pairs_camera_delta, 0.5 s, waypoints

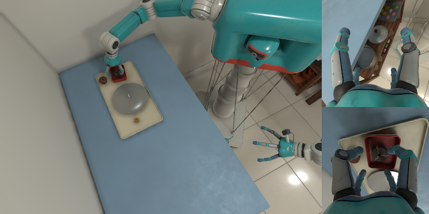R -261 -212 1102, -10 44 89, 84 51 -16, 72, tips 0 -43 123, 43 0 123, 0 43 123, -43 0 123. L 456 167 883, -68 -3 73, 15 -98 10, 126, tips 0 73 123, 73 0 123, 0 -73 123, -73 0 123. Base. Camera 965, -6 -42 -91

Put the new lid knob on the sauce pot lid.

R: position x=-67 y=+33 z=-18 rotation rx=+0.6 ry=+2.3 rz=+2.9 grip=+1 thumb thumb_x=+0 thumb_y=+0 thumb_z=+0 index index_x=+1 index_y=+0 index_z=+0 middle middle_x=+0 middle_y=+1 middle_z=+0 ring ring_x=-1 ring_y=+0 ring_z=+0 | L: position x=+0 y=+0 z=+0 | base forward=+0 left=+0 turn_left=+0.0
